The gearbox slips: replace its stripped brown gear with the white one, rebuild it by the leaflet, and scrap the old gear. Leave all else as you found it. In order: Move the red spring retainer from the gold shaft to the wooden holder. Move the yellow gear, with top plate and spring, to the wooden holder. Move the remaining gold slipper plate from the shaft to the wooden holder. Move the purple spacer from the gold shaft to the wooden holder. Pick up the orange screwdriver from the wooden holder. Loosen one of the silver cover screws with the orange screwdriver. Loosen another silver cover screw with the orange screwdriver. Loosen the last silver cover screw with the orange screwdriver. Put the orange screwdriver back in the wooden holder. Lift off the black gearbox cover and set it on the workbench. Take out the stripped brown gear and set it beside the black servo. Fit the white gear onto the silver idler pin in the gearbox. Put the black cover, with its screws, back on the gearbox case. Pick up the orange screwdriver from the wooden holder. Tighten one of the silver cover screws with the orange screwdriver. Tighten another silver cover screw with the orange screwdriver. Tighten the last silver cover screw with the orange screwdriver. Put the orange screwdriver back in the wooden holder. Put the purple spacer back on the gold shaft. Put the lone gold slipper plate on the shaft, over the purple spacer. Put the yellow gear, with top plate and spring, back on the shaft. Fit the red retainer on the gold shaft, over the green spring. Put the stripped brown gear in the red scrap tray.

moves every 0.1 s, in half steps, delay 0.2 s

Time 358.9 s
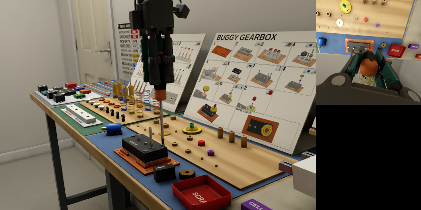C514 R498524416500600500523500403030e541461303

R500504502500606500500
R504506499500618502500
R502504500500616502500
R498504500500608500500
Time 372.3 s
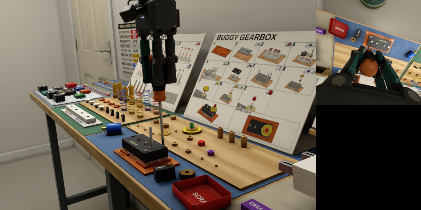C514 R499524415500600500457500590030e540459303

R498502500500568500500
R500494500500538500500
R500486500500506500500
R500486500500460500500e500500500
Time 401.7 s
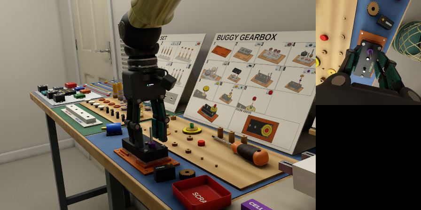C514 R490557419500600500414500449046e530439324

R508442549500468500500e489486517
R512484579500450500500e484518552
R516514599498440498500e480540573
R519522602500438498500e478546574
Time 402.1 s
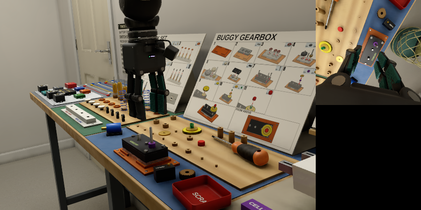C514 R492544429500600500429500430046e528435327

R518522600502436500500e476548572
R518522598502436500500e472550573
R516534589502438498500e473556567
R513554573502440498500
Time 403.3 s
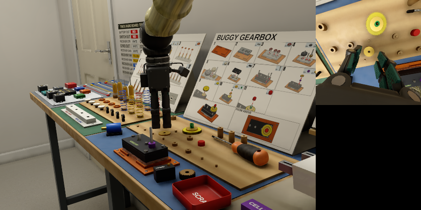C514 R498562461500600500501500400046e519457352

hold
R506514499
R512528500e504522497
R510528500
R504518501
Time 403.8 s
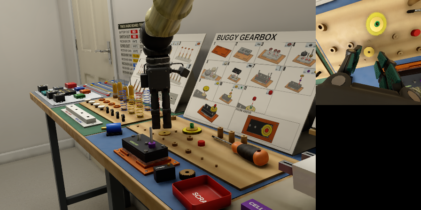C514 R498563461500600500501500400046e519457352

R500512500
R498508500
R500504500
R500502500
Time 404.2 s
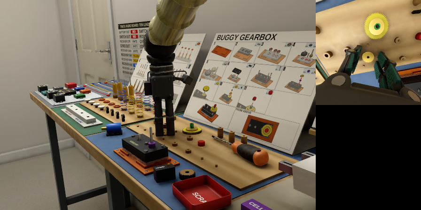C514 R499568461500600500501500400046e519461353

hold
hold
R500498500500500500479
hold
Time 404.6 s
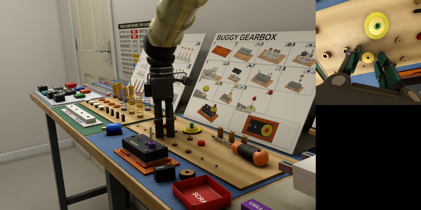C514 R499569461500600500501500400046e519461353

hold
R498500500
R498496500
R498476500
R500450498e504470489
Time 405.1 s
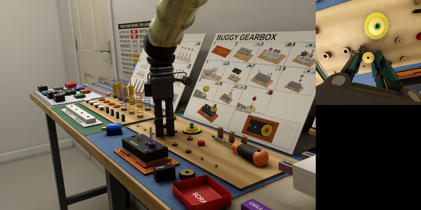C514 R499568461500600500501500400031e519461353

R499424494500512500500e507458482
R494414483500526500500e509448476
R490430453500546500500e518442458
R486456423498564500500e526446439
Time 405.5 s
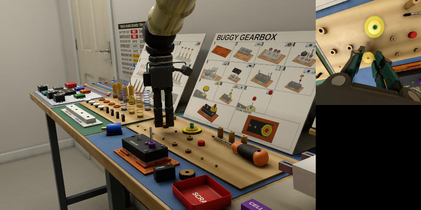C514 R499557460500600500495500400031e520452349

R485476405498572500500e529450431
R486482403498574502500e526450429
R484486401498574502500e524454428
R482486402498570502500e520458429
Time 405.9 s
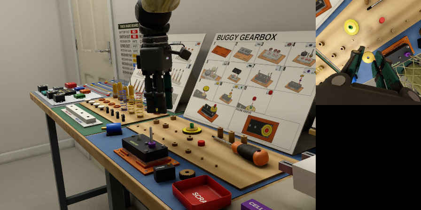C514 R497547444501600501450501413031e526440335

R482488402498556500500e518464429
R484490409498538500500e515472436
R488502433498520500500
R494512458
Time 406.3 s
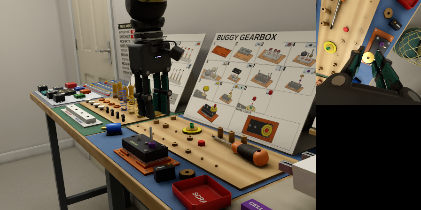C514 R493544423501600501417501444031e530432319

R496512482
R499508494
hold
hold
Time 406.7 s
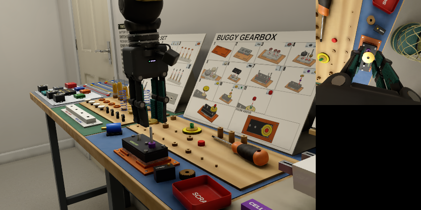C514 R492546415501600500414501448031e531432316

R500500502500502500500
hold
R498500500
hold
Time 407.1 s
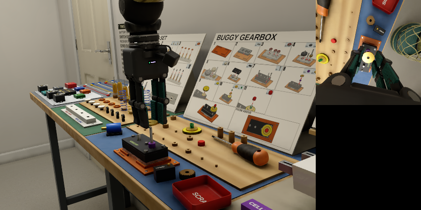C514 R492546415501600500414501449031e531432316

hold
R500502500
R500506500
R500510500
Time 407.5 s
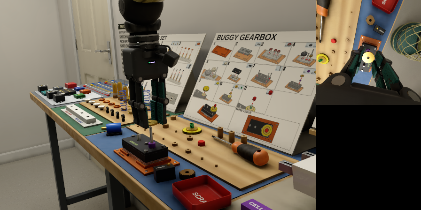C514 R492546415501600500414501449031e531432316

R500510500
R500510500
R498510500
R498510500
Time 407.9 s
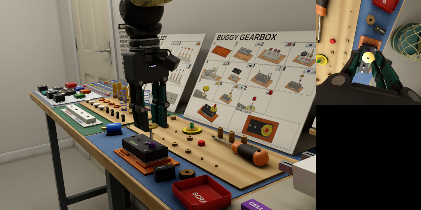C514 R492548415501600500414501449031e531433317

R500508500
R500508500e504512499
R498510500
R498512500
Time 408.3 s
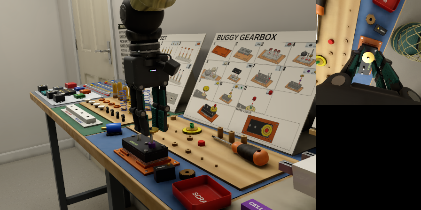C514 R492551415501600500414501449031e531434318

R500510500
R500510500
R498510500
R498510500
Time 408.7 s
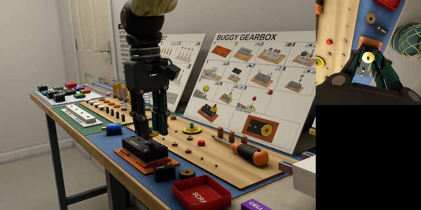C514 R492553415501600500414501449031e532435318

R500508500
R500508500
R498510500
R498510500
